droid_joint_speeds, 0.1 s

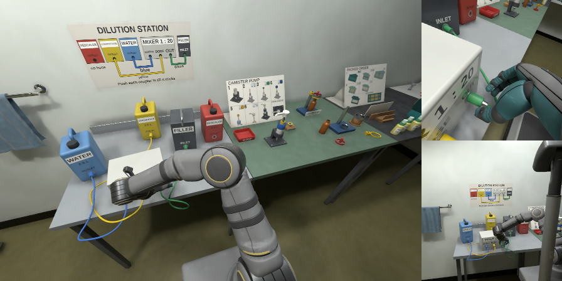R joints -4 42 55 102 106 -82 3, 453 233 70, 48 17 -86, 10 -98 -14, 32, tips 13 17 105, 17 61 105, 4 61 105. Torso joints 497. Base. Camera 21 136 658, 73 -21 -65, -27 -96 0

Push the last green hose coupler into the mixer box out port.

[0.33, -0.51, 0.54, 0.17, 0.43, -0.24, -0.15, 0.61, 0.000, 0.000, 0.000, 0.000, 0.000, 0.000, 0.000, 0.000, 0.000, -0.003, 0.000, 0.000, 0.00]
